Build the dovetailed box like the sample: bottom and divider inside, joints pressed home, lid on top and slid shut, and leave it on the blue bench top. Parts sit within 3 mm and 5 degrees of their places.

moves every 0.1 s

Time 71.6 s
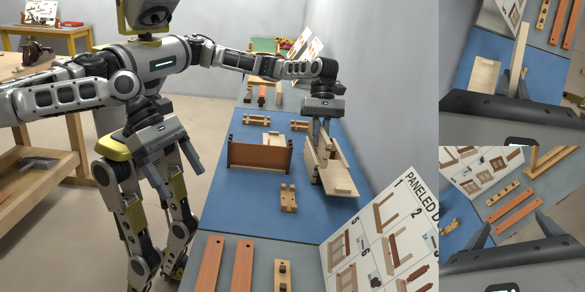C528 R489595382555577466447500415096e387565391 L574606454498587450400500504012e549576544

R502500501 L502500501 B497500548
L503501502 B497500559
R501500501 B498500562
B498500559
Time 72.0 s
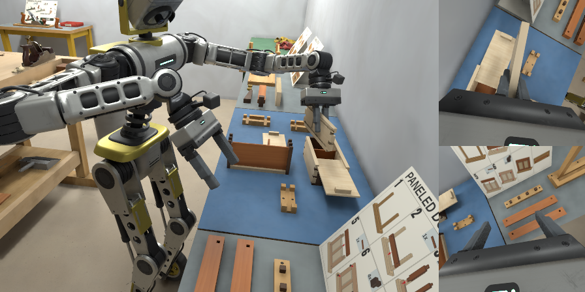C528 R510595395560577476463500407096e407565385 L582606480506586450401500487012e542576563

B498500550
B499500535
L499499499 B499500516
R498500498 L499499497 B492500498
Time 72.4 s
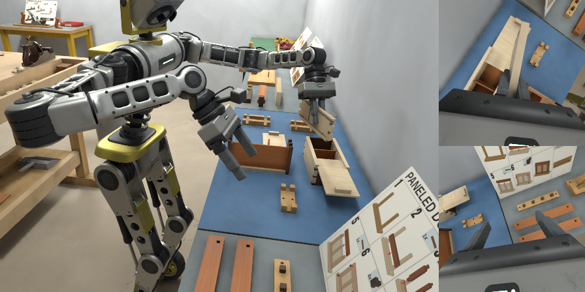C528 R520595402561577481471500404096e421565383 L584606493511586451402500478012e535576575

B478500483
B464501472
B456501468
L499499500 B459501470
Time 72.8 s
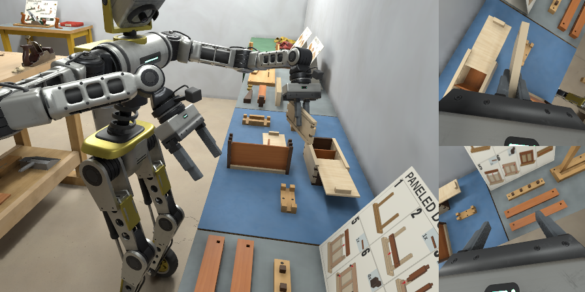C528 R495595400560577477464500407096e399565389 L567606485507587450401500486012e526576571

B471500479
L502502501
L503502501
hold
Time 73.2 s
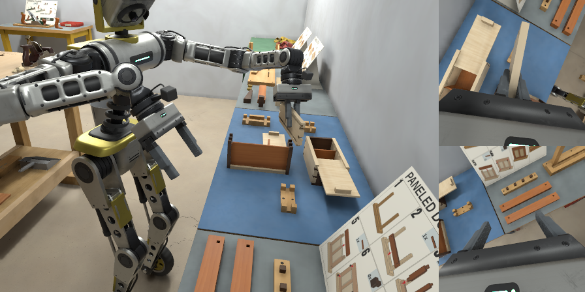C528 R488595400559577475461500408096e387565393 L562606484505587450401500489012e521576570

hold
hold
hold
R501500500
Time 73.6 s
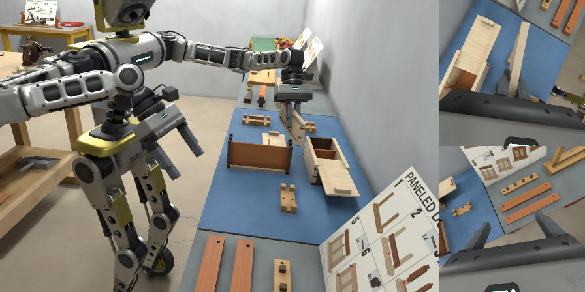C528 R488595400559577475461500408096e387565393 L562606483505587450401500489012e522576570

hold
hold
L500499499496505496500
L500499499492511493500
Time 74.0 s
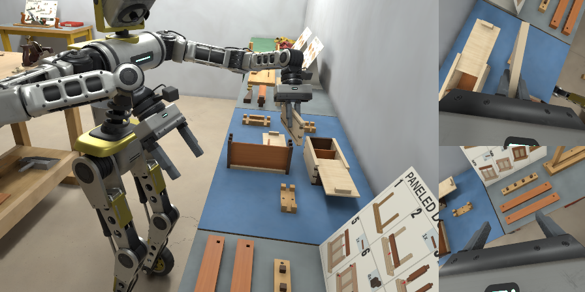C528 R488595400559577475461500408096e387565393 L562606483506584447400503494012e521577571

L497500501488516489500
L494501504486519487500
L490501508484521485500
L486500510483522485500
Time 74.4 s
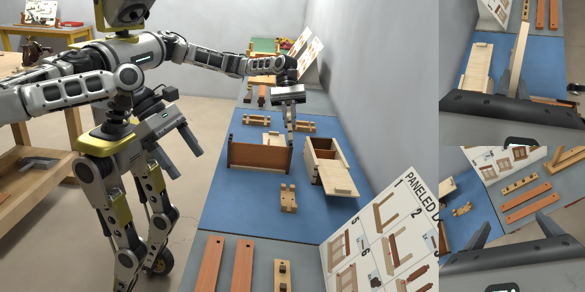C528 R488595400559577475461500408096e387565393 L558607485503570428405525519012e518584581

L484500512483521485500
L483500513483521485500
L482501514482521485500
L482501514481521484500
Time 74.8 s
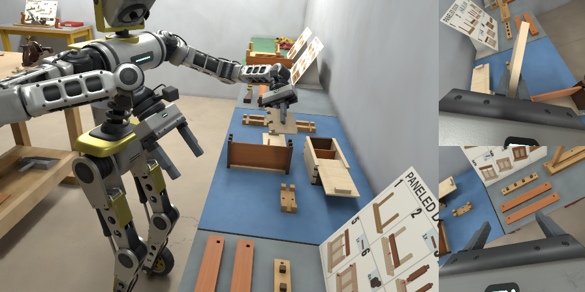C528 R488595400559577475461500408096e387565393 L551607491492549413423552536012e511594592

L482502514481520484500
L482503514482520484500
L482504514482519484500
L482505513481519484500
